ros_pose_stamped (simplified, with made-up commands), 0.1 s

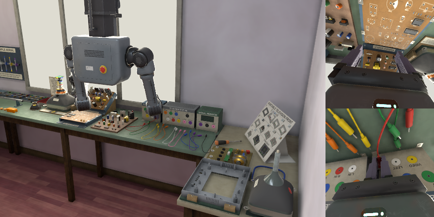R 521 -120 55, 39 -1 -92, 2 100 0, 13. L 337 440 184, 39 -1 -92, 2 100 0, 94. Base. Camera -1500 -1006 887, 87 36 -33, 38 -92 0
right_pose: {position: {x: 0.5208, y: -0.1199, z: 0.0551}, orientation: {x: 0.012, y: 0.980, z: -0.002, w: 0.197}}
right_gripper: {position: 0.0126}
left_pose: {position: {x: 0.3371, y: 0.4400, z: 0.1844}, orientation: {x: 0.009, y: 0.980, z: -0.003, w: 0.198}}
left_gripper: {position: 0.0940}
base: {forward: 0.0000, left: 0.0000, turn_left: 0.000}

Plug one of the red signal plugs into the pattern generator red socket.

right_pose: {position: {x: 0.5192, y: -0.1217, z: 0.0540}, orientation: {x: 0.013, y: 0.981, z: -0.005, w: 0.195}}
right_gripper: {position: 0.0276}
left_pose: {position: {x: 0.3366, y: 0.4393, z: 0.1841}, orientation: {x: 0.009, y: 0.980, z: -0.003, w: 0.198}}
base: {forward: -0.0002, left: 0.0000, turn_left: 0.000}
